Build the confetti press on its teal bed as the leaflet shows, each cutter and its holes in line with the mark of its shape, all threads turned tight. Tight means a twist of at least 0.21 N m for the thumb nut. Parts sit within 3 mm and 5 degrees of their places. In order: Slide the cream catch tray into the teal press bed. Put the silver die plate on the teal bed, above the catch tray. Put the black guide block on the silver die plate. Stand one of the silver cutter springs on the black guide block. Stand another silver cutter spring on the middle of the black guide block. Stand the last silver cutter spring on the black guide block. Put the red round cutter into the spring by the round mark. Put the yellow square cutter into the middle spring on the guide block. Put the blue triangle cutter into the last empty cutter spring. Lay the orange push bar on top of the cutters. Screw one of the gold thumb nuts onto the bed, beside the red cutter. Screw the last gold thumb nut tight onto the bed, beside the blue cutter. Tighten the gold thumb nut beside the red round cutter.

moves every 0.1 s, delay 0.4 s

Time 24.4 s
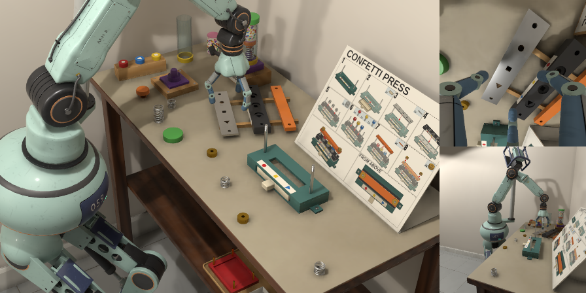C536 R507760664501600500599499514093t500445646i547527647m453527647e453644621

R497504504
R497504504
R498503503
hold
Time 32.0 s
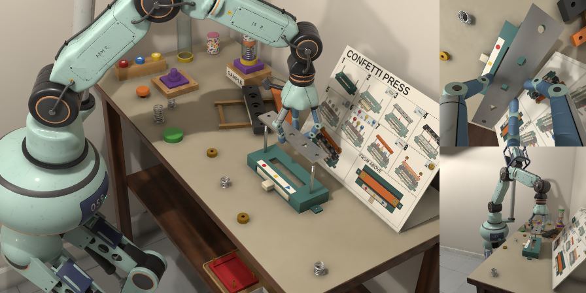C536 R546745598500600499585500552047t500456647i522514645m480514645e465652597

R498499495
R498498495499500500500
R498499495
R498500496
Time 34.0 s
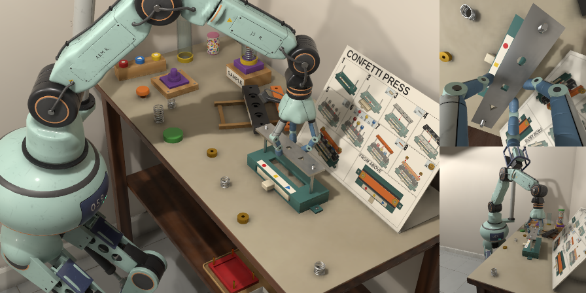C536 R544751593499600498586502551047t500456647i522514644m480514645e466653595

R500499501
R501499500
R500499498
R499499499
R500500500
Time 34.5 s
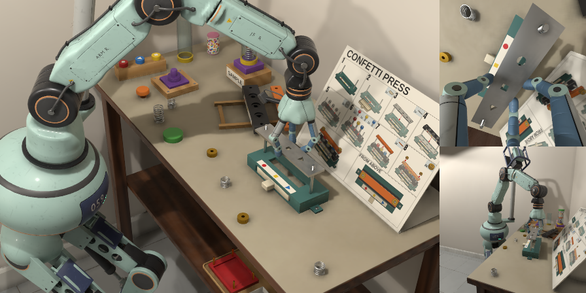C536 R544751593499600498586502551047t500456647i522514644m480514645e466652595

R500500501
hold
hold
R500505500
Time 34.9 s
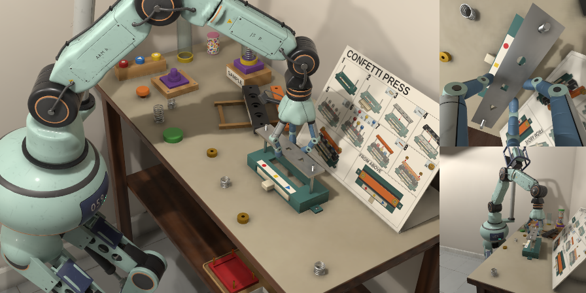C536 R544752592499600498586502551047t500456647i522514644m480514645e466653595

R500512500
R500517500i500486497m501484496
R500519500
R499519500
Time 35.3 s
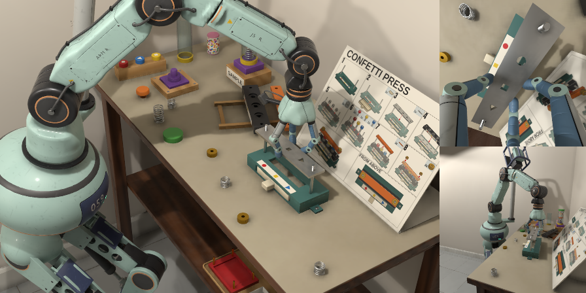C536 R544752593500600498586502551047t500456647i522514644m480514645e466653595

R500518500
R500514500
R500509500
hold
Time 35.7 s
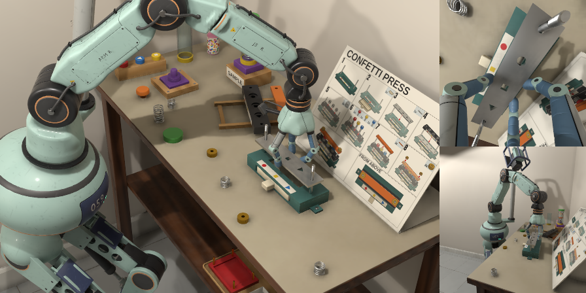C536 R544761593499600498586502551047t500456647i522514645m480514645e469655595

R499500500
R499499500500500501500
hold
hold
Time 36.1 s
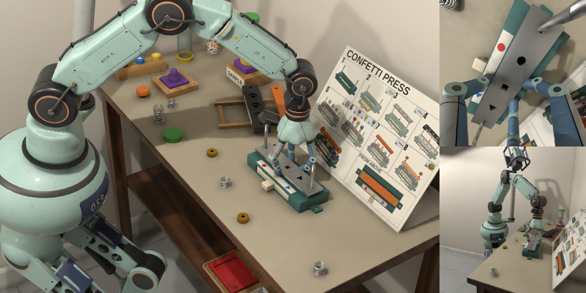C536 R544766593499600498586502551047t500456647i522514645m480514645e471658595

R500499500t500520495i497493498m503491497
Rt500507499i500496499m500496499
Rt500499500i501500500m499500500
Rt500497500i503501500m497501500
Rt500496500i505502500m495502500
Rt500484499i521511501m477512501
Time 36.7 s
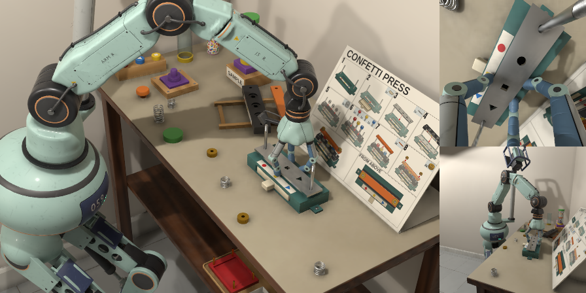C536 R544767593499600498586502551047t500456647i522514645m480514645e471659595

Rt500486500i522512502m476512502
Rt500494500i518509501m481509501
Rt500503500i511506500m490504500
Ri508504500
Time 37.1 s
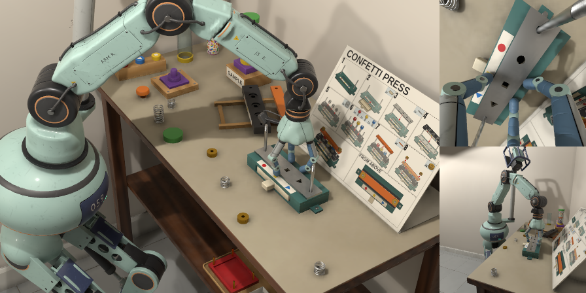C536 R544766593499600498586502551053t500453647i525516645m477516645e471658595

Ri506503500
R500500500
hold
R500497500
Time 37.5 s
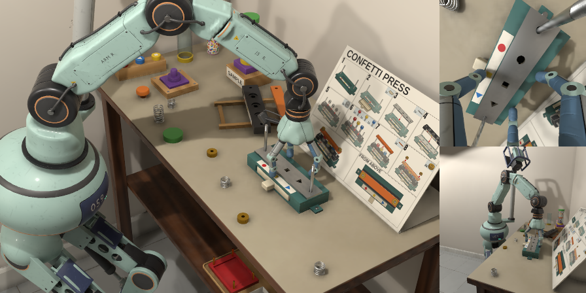C536 R544766593499600498586502551094t500442647i546527646m454527647e471658595

R500493500i499499500
R500484500i498499500
R499476502500501498500i497498500
R491469509503502492500
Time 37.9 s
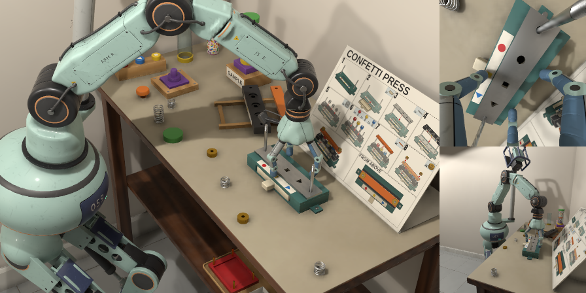C536 R544766593498600498586502551097t500444647i551529646m452528646e471658594

R481468516506503485500
R476476522507504479500
R475486528506505475500
R476493532507506473500
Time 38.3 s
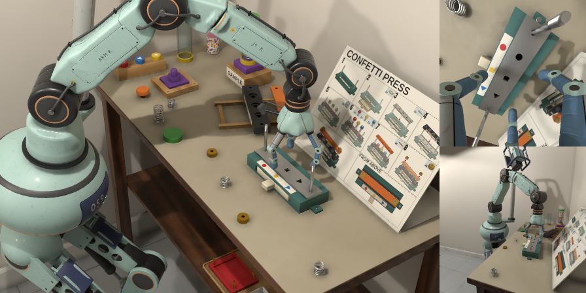C536 R544760593500600498586501551096t500444647i550528646m452528646e468655595

R477498536508506475500
R479503544511506482500
R483506554514506489500
R489510560515506498500
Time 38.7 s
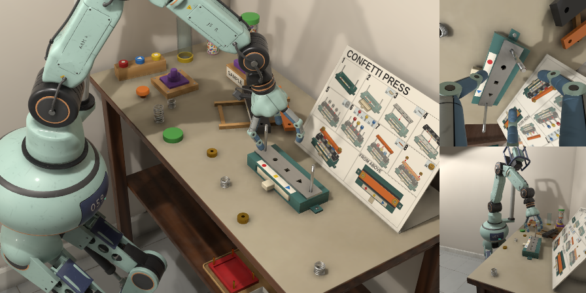C536 R535749605535594506583466544095t500444647i548528646m452528646e447638596

R493513563514506506500
R497510550510504511500
R501506531504502512500
R502503522500501511500
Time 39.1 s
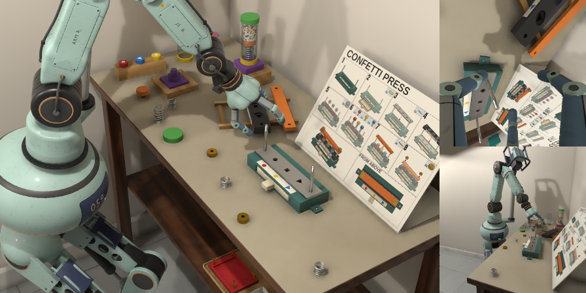C536 R527750625557580517576441527095t500444647i548528646m452528646e437633599

R502504520500502512500
R502505520501502513500
R503506526499502518500
R504508534496502524500
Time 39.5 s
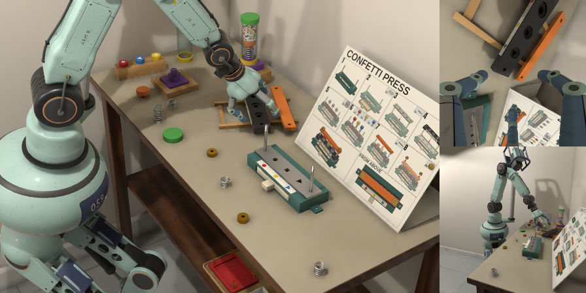C536 R526754643546586523585450516095t500444647i548528646m452528646e443636604

R505510538489503524500
R504510538483504518500
R503508533485503511500
R502506525492502505500
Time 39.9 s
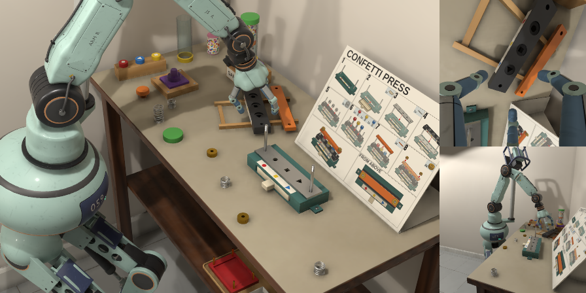C536 R527757653524595521595472514095t500444647i548528646m452528646e450640609

R500503515497501502500
hold
hold
hold
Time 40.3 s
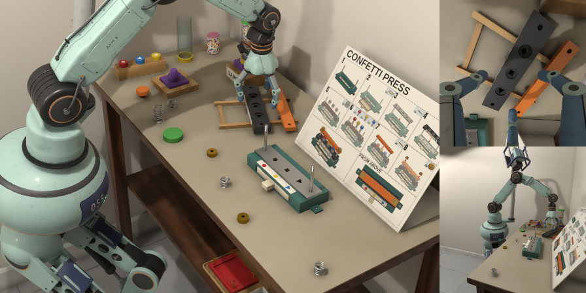C536 R528761668501600501599499512095t500444647i548528646m452528646e463654624

R501510499t500502500i496498500m503498500
R500520499t500504500i495497500m505497500
R500523500i495497500
R500519500t500503500i495497500m505497500
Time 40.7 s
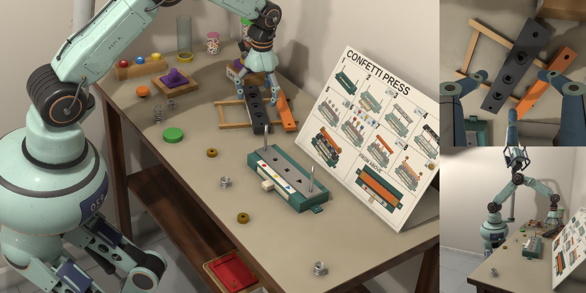C536 R528761670500600500599500511095t500444647i548528646m452528646e465657628

R500513500t500504500i495498500m505498500
R500505500t500504500i495498500m504498500
Rt500505500i496498500m504498500
Rt500505500i496497500m504497500
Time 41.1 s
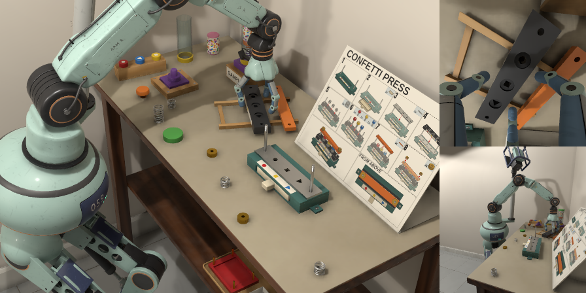C536 R528769670500600500599500511086t500448647i544525646m456525646e467659629

R500500500t500505500i496497500m504497500
Rt500505500i496498500m504497500
Rt500505500i496498500m504498500
Rt500505500i496498500m504498500
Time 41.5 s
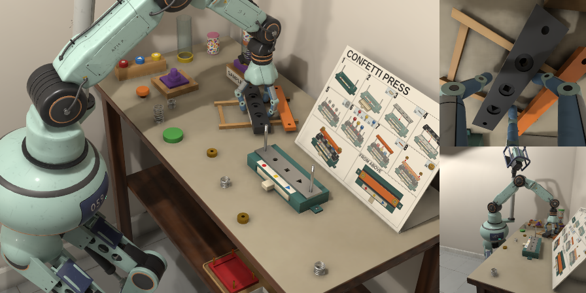C536 R528771670500600500599500511075t500453647i538522646m461523646e468661629

Rt500499500i496498500m504498500
Rt500499500i501500500m504497500
Rm504497500
Rm504497500
Rm504497500
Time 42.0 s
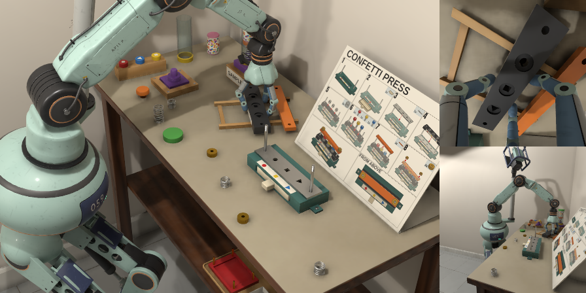C536 R528771670500600500599500511064t500458647i533520646m466520647e468661629

Rm505496500
hold
Rt500504499i496498499m504497498
Rt500512498i487492497m512492495
Rt500519495i479488493m520487491
R500498500t500520495i481488493m520486491
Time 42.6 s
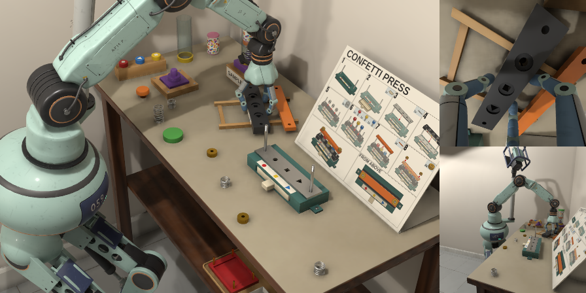C536 R528771670501600500599500511062t500456647i534520646m471518647e468661629

R500490500t500521494i488489495m514486493
R501479498t500519495i496490498m508485495
R504468487501498500500i498490499m505484496
R507463475501496501500t500518495i499490498m504484496
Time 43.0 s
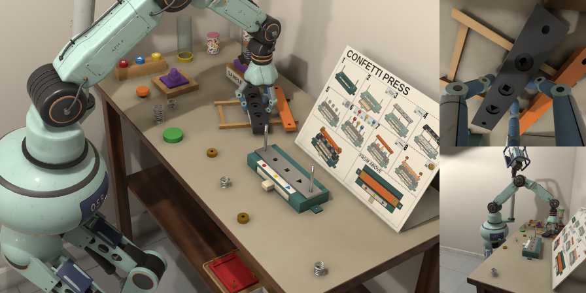C536 R528771670500600500599500511049t500458647i523517644m479517645e468661629

R511464463500494501500t500518496i499490498m503483496
R512470457500492500500t500518496i500490498m503483496
R513472454500491500500i501491499m502484497
R514472453499491500500
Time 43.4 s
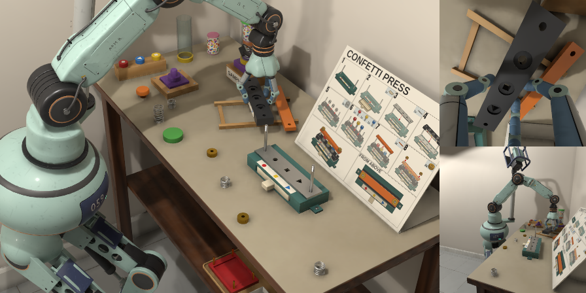C536 R529763668501600500599499512047t500458647i521516644m481517644e466657627

R514474453499491500500i502491499m501484496
R514476453500490500500
R514477452500490500500i503490499
R514481451499490500500
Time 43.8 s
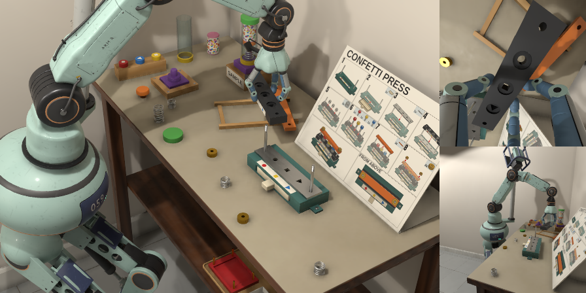C536 R534748647500600501597500525047t500457647i521515644m480515645e462650616

R516486448499491500500i504490499m501485497
R515493449500492500500
R513502456500493500500
R511509463499495500500t500519495
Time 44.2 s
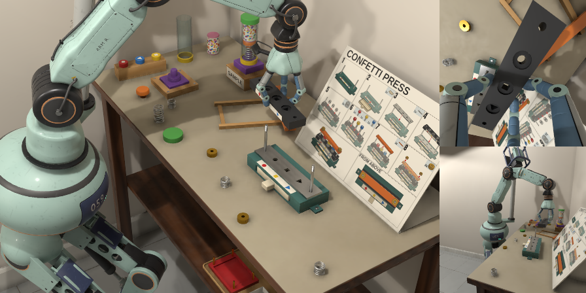C536 R540738626500600501592499539047t500456647i522514644m480515645e460647607

R507515476499497500500
R503516489
R501509497
R500502500
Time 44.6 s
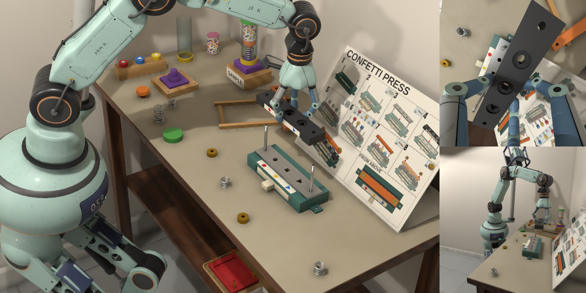C536 R546736605500600501587500550047t500456647i522514644m480515645e462649600

hold
hold
hold
R499499498
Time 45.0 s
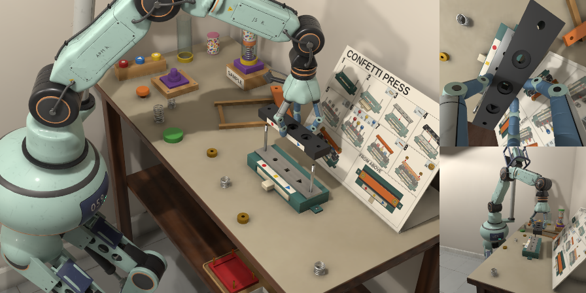C536 R547741600500600500586500551047t500456647i522513644m481515645e465652597

R498499496
R498499495500501501500
R498499494
R499500494
R499499494
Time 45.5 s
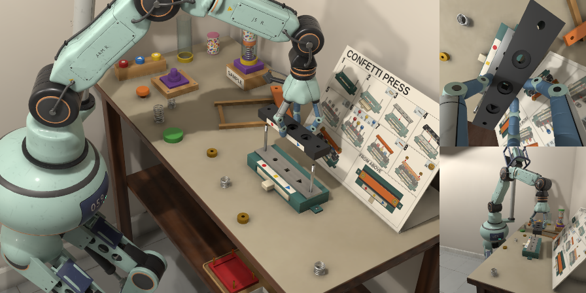C536 R547742600500600500586500551047t500456647i522513644m481515645e465651597

R498499495499501500500
R498499495
R498499495500501501500
R498499494
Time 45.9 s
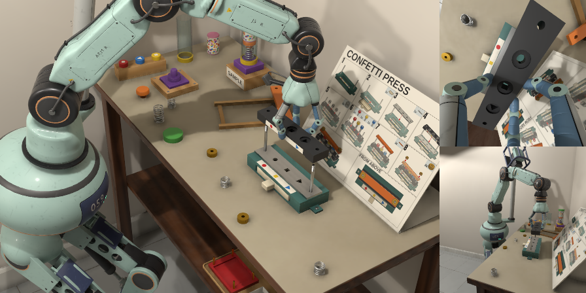C536 R546742597499600500586500551047t500456647i522513644m481515645e464651596

R499499494
R499499495499501500500
R498499495
R498500495
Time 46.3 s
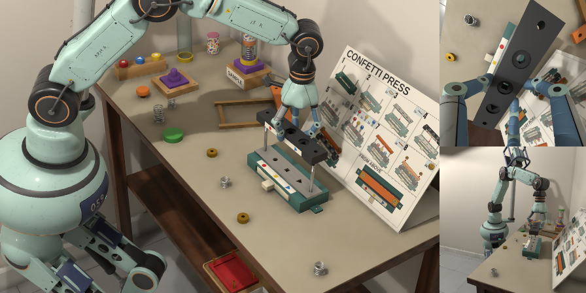C536 R545742595499600500587501550047t500456647i522513644m481515645e464651596

R499501496
R499502498
R499502500
R500503500
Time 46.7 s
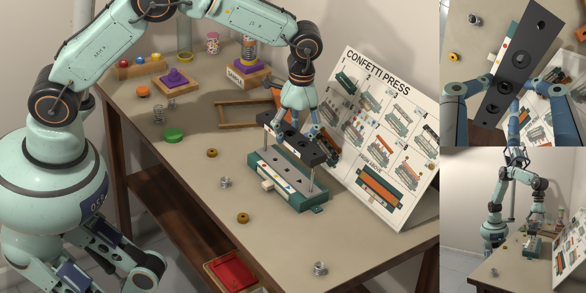C536 R545742593499600499587502549047t500456647i522513644m481515645e464651595

R500504500
R500504500
R500504500
R500505500
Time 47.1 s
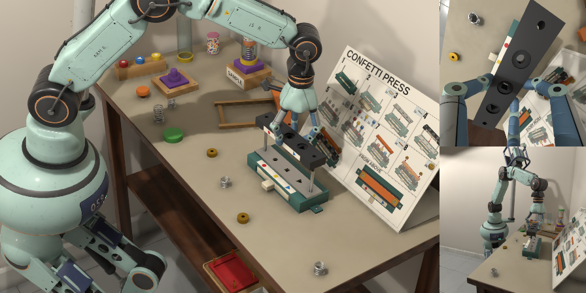C536 R544743592499600499587501549047t500456647i522513644m481515645e464651594

R500505500
R500505500
R499504500
R500503500
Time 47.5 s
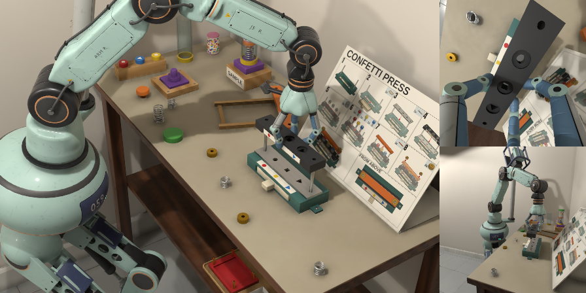C536 R544745592499600499587502549047t500456647i522513644m481515645e464651594

R501502500
hold
R499499500
R498499501
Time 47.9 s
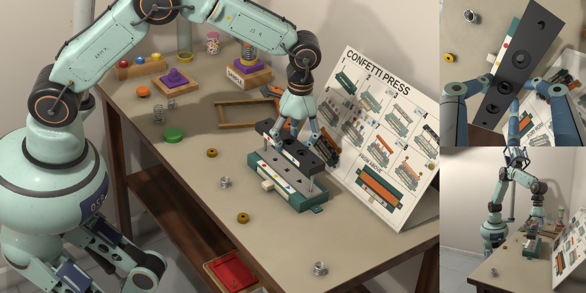C536 R544747592499600499587502549047t500456647i522513644m481515645e465652594

hold
R501500501
R500500499
hold
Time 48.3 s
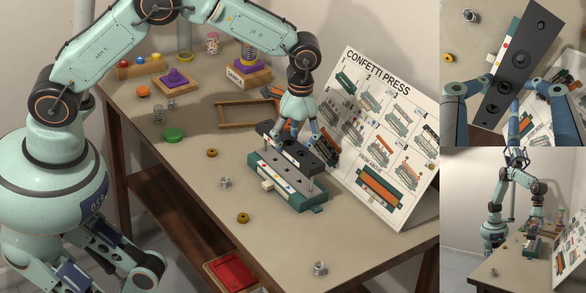C536 R544748592499600499587502549047t500456647i522513644m481515645e465652594

R500500499
R500501500
hold
hold
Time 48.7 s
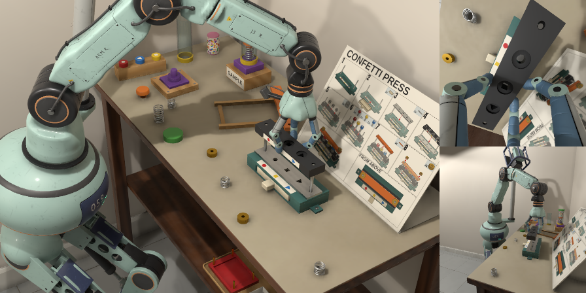C536 R544748592499600499587502549047t500456647i522513644m481514645e465652594

R500500501
R500506501
R500513500
R500518499
R500520500
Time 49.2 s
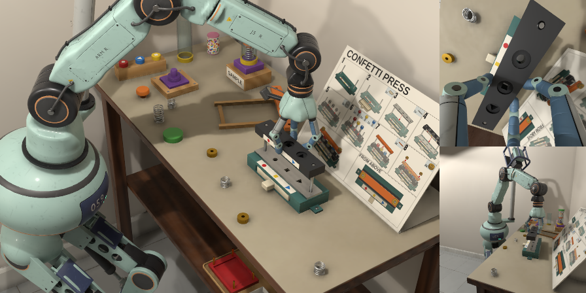C536 R544749592499600499587502549047t500456647i522513644m481514645e465652594

R499520500
R500519500
R500514500
R499510500
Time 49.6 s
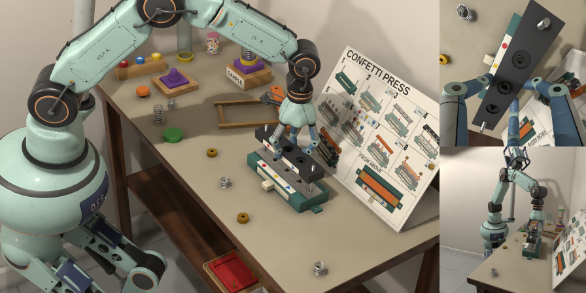C536 R545754592499600499587502549047t500456647i522513644m481514645e467654594

R499504500
hold
R500500500
hold
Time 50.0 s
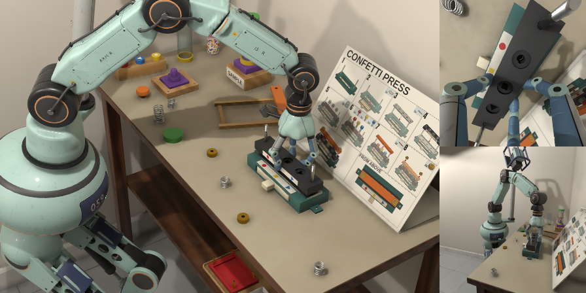C536 R545762592499600499587502549047t500456647i522513644m481514645e470657594

Rt500515497i503494500m503494498
Rt500505499i501498500m500496499
Rt500499500i501500500m499500500
R500500500501500500500t500497500i503501500m497501500
Rt500495500i505502500m495502500
R500500500500500500500t500492500i517509501m480509501
Rt500495500i516508502m477509501
Rt500501500i511506502m486505501
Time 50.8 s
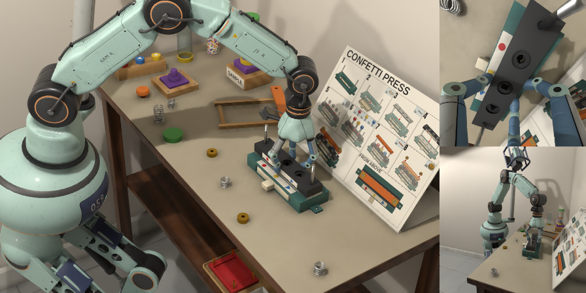C536 R544763592499600499587501549050t500454647i522514644m480516645e470657594

Rt500507500
hold
R500499500
R500496500
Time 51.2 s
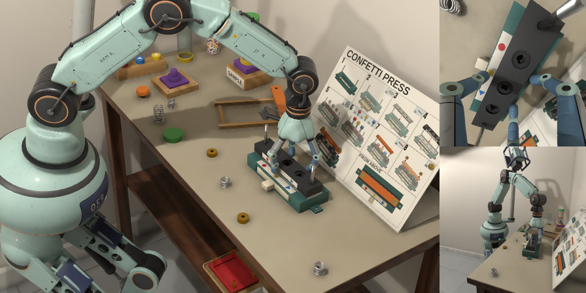C536 R544763592499600500587501549079t500447647i537522646m461524646e470657594

R500492500
R500484500
R500479500t500501499m500499500
R500485500
